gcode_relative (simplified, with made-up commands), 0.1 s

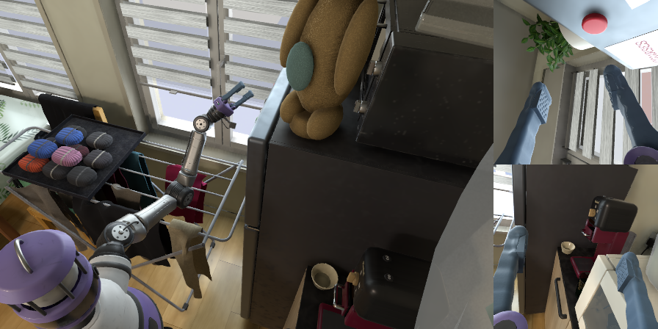R 381 -296 1485, 62 78 -8, 79 -62 -2, 100. L 516 697 1531, 79 15 59, 50 41 -76, 62. Camera 411 -286 2152, 9 69 -72, 100 -9 3

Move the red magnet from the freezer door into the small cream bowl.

T2 G91 G1 X6.8 Y0.2 Z-1.1 A2.4 B5.4 C-1.1 S62.0
